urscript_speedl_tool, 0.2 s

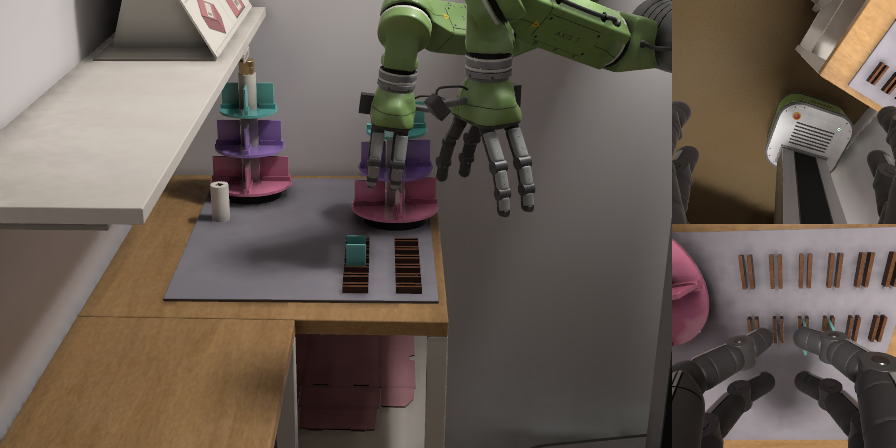R 70 576 1625, -13 99 2, -4 2 -100, 14, tips 18 -15 147, 18 15 147, -18 15 147, -18 -15 147. L 191 489 1341, 0 100 0, -44 0 90, 126, tips 18 74 147, 18 -74 147, -18 -74 147, -18 74 147. Base. Camera 721, 0 37 93, 100 1 0

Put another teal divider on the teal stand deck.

speedl(in_tool([-0.067, 0.078, 0.188, 0.00, 0.01, 0.04]), a=5) # right
rq_move(228) # right
set_thumb([0.000, 0.000, 0.000]) # right
set_index([0.000, 0.000, 0.000]) # right
set_middle([0.000, 0.000, 0.000]) # right
set_ring([0.000, 0.000, 0.000]) # right
speedl(in_tool([0.000, 0.000, 0.000, 0.00, 0.00, 0.00]), a=5) # left
rq_move(0) # left
set_thumb([0.000, 0.000, 0.000]) # left
set_index([0.000, 0.000, 0.000]) # left
set_middle([0.000, 0.000, 0.000]) # left
set_ring([0.000, 0.000, 0.000]) # left
set_base([0.000, 0.000, 0.00])
